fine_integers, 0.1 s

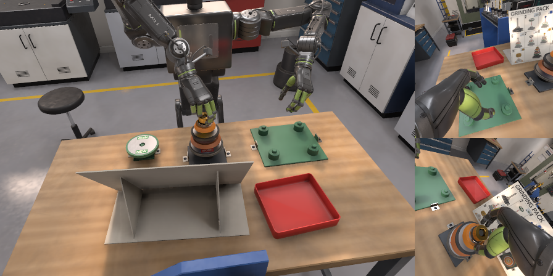R 446 -20 196, -1 -1 -100, 88 47 -1, 51, tips 15 13 124, 24 79 125, 6 80 125, -10 40 66, -21 39 59. L 371 295 161, 4 -47 -88, -100 -10 1, 62, tips 15 -8 125, 24 -85 125, 6 -85 125, -10 -40 66, -21 -39 60. Base. Camera 1166 -71 723, -75 6 -66, 12 99 -4
44584,-2027,19562,-16152,-26899,135,5123,1478,1346,12398,2373,7941,12503,592,7997,12504,-978,4007,6587,-2145,3914,5940,37146,29493,16054,20468,-18550,5086,6167,1497,-841,12451,2356,-8501,12527,583,-8515,12537,-969,-4019,6624,-2082,-3881,5958,0,0,0

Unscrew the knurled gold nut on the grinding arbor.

44598,-1937,19561,-19302,-24720,149,5131,1488,1349,12372,2372,7957,12504,591,8001,12500,-982,4004,6592,-2077,3921,5874,37172,29483,16014,20469,-18542,5076,6166,1511,-791,12450,2375,-8445,12525,584,-8501,12536,-976,-4027,6686,-2053,-3883,5963,4,1,0
